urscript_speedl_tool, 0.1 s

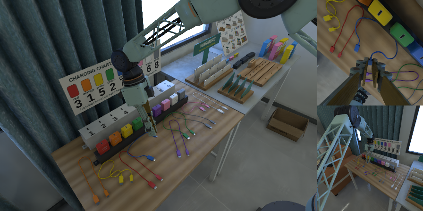R -44 637 548, 25 93 -25, 21 20 96, 11. Camera 744, -1 66 75, 100 2 0

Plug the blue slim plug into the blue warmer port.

speedl(in_tool([-0.009, 0.043, -0.103, 0.08, 0.44, -0.51]), a=5)
rq_move(255)
